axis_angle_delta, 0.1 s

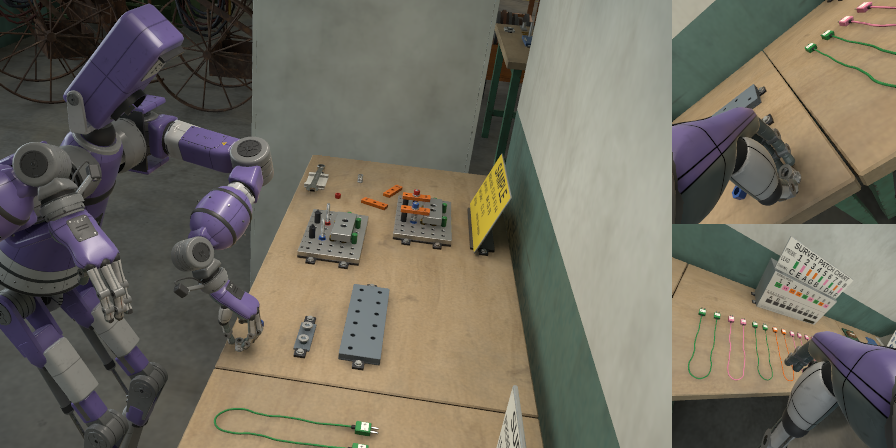R 375 -406 318, 0 0 -100, 92 -38 0, 96, tips 15 -12 123, 21 106 124, 4 106 125, -13 107 122. L 472 -101 25, 0 0 -100, -99 -17 0, 15, tips 15 -30 124, 24 -61 126, 6 -60 126, -10 -41 66. Base. Camera 963 -1136 954, -24 84 -48, 95 31 7

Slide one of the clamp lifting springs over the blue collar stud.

right thumb: 0.0 0.0 0.0
left position: 0.0 0.0 0.0; gripper: 0.0; thumb: 0.0 -0.1 0.0; index: 0.0 0.6 0.0; middle: 0.0 0.4 0.0; ring: 0.1 0.0 0.0
base: 0.0 0.0 0.0
